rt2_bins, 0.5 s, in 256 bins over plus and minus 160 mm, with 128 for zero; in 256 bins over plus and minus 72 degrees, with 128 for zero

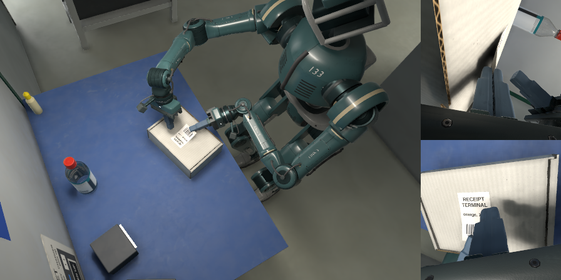R 545 -104 129, -1 34 -94, 37 -87 -32, 0. L 467 -72 92, 94 -15 -31, 33 10 94, 0. Base. Camera 768 428 1136, -29 -36 -89, -88 47 9

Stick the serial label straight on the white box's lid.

0 117 160 108 128 128 128 255 128 128 128 128 128 128 254 128 128 128
